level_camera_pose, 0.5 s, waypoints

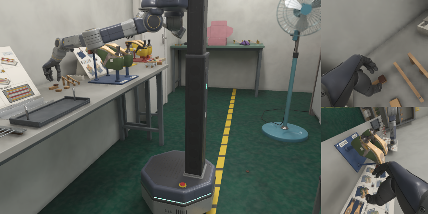R -237 80 1911, -48 86 16, -32 0 -95, 58, tips 15 10 124, 24 84 125, 7 84 126, -10 40 66, -21 39 59. L -654 295 1448, 0 100 0, 95 0 -32, 37, tips 15 -21 124, 24 -73 126, 6 -72 125, -10 -40 66, -22 -39 59. Base. Camera 1203, -1 32 95, 100 3 0
R441520728452586516468500405058t500500500i500500500m500500500r500500500l500500500 L337574612500600500595500468037t500500500i500500500m500500500r500500500l500500500 B500500500

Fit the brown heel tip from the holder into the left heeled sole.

R441520728452586516468500405059m500501500 L337582612500600500595500468036l501500500
